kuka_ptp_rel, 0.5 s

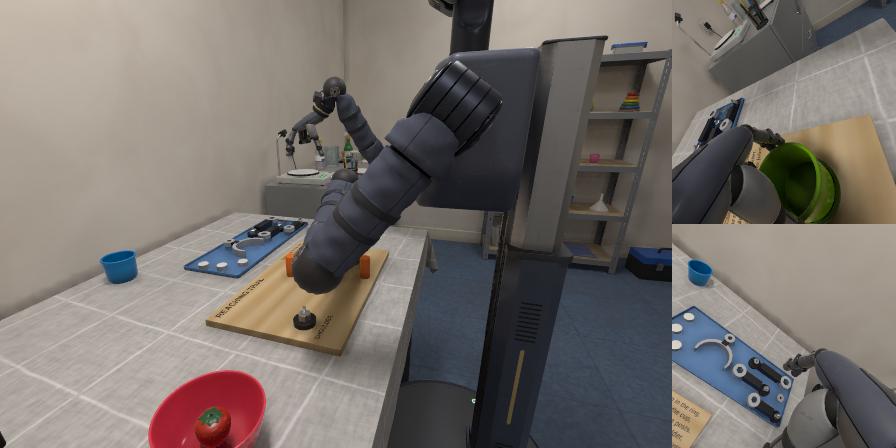R joints 45 34 -11 117 39 -114 25, 530 -279 1058, 0 0 -100, 100 0 0, 96, tips 15 -12 123, 23 106 124, 6 106 125, -10 40 66, -21 39 59. L joints 37 10 -73 112 29 -75 20, 342 -132 821, -1 0 -100, -43 90 0, 96, tips 15 12 123, 24 -106 124, 6 -106 125, -10 -40 63, -22 -40 57. Torso joints 683. Base. Camera 68 754 1185, 31 -90 -32, -95 -32 -2

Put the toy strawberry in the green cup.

L: PTP_REL {A1 0.98, A2 -0.46, A3 0.77, A4 1.18, A5 0.96, A6 -1.94, A7 0.48}
L: GRIP(95.7)
L: SET_ring({ring_x 0.1, ring_y 0.1, ring_z 2.2})
L: SET_little({little_x 0.7, little_y 0.5, little_z 1.1})
